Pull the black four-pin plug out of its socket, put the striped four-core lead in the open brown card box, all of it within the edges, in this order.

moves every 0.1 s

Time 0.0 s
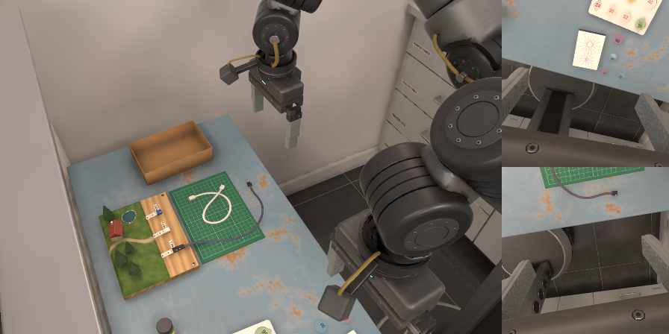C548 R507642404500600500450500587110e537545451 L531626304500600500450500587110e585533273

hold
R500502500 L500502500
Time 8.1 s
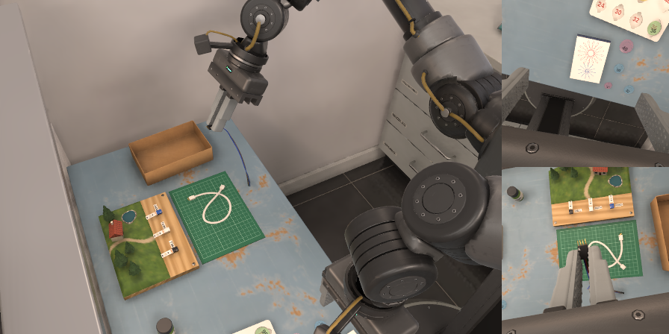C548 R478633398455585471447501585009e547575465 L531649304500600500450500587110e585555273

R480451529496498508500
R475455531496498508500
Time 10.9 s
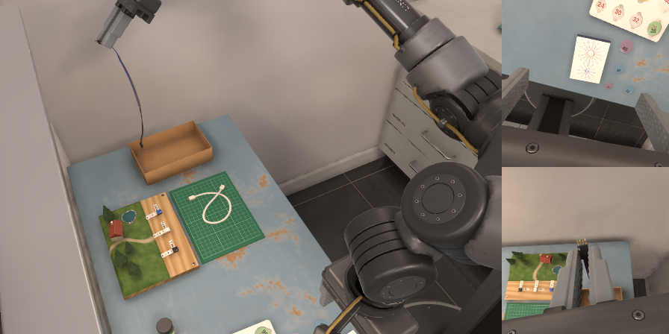C548 R425612432440566456441500581009e532577455 L531649304500600500450500587110e585555273

hold
hold
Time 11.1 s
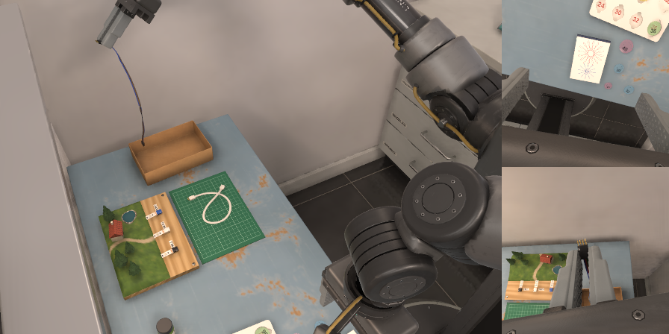C548 R425612432440566456441500581009e532577455 L531649304500600500450500587110e585555273

hold
hold
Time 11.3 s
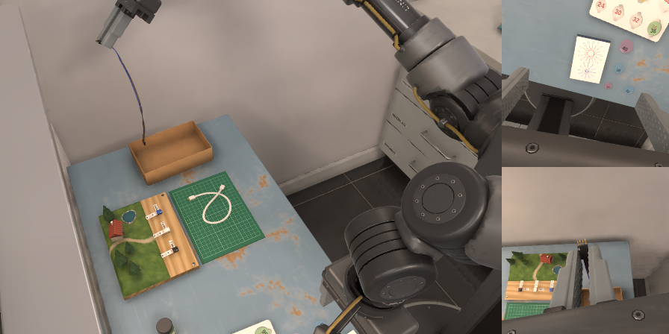C548 R425612432440566456441500581009e532577455 L531649304500600500450500587110e585555273

hold
hold
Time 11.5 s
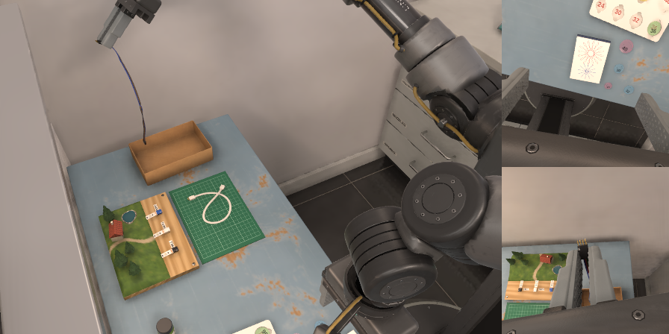C548 R425612432440566456441500581009e532577455 L531649304500600500450500587110e585555273

hold
R500507500
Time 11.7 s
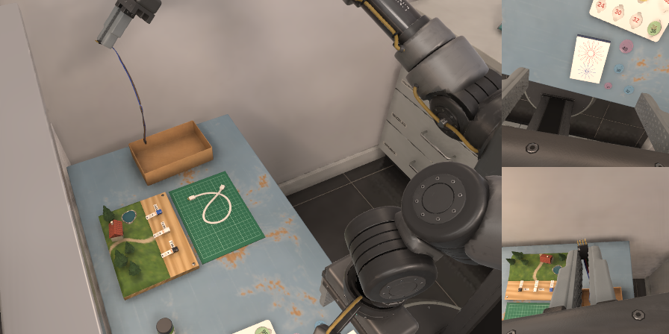C548 R425612432440566456441500581009e532577455 L531649304500600500450500587110e585555273

R500515500500499500500
R501528500
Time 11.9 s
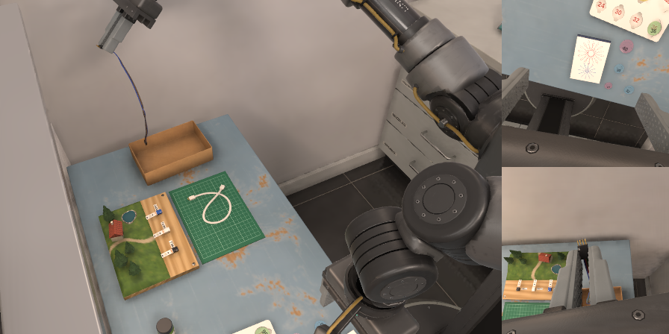C548 R425616432440566456440499580009e532579456 L531649304500600500450500587110e585555273

R501538501499498500500
R503545506
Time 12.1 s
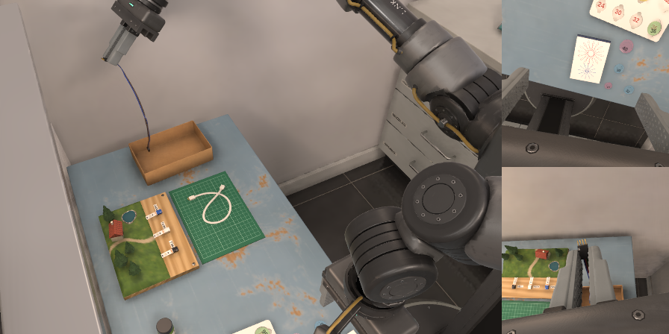C548 R425625433440566455440500580009e532583458 L531649304500600500450500587110e585555273

R505545512500499499500
R511541521502500498500
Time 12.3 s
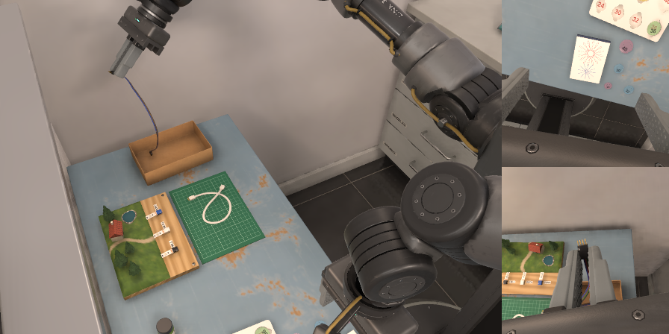C548 R426632435441566454439500579009e533589461 L531649304500600500450500587110e585555273

R515536528503500497500
R517534531503500496500
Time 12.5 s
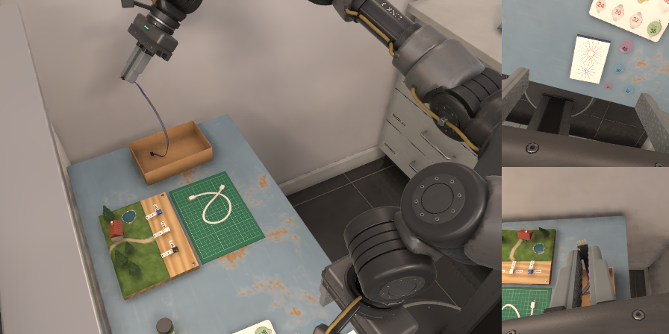C548 R429641442442569456439500579009e534593464 L531649304500600500450500587110e585555273

R515536529504500495500
R510542517504501494500
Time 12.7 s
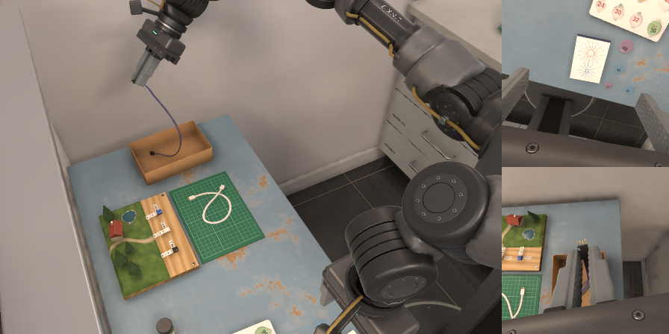C548 R431646446444571457439500579009e535596466 L531649304500600500450500587110e585555273

R505548505505501494500
R502549493505501493500
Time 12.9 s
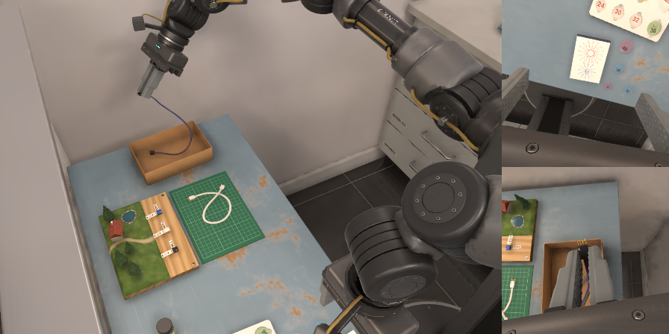C548 R433658447448576461440500580009e534598466 L531649304500600500450500587110e585555273

R501547487505502493500
R501545482505503494500
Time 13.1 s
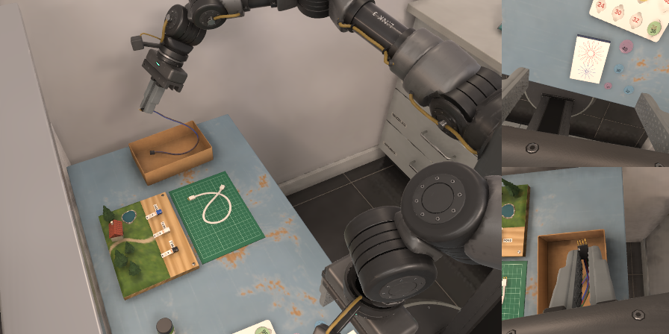C548 R433665445451579463441501580009e531600464 L531649304500600500450500587110e585555273

R501543479505503494500
R501539476504502495500
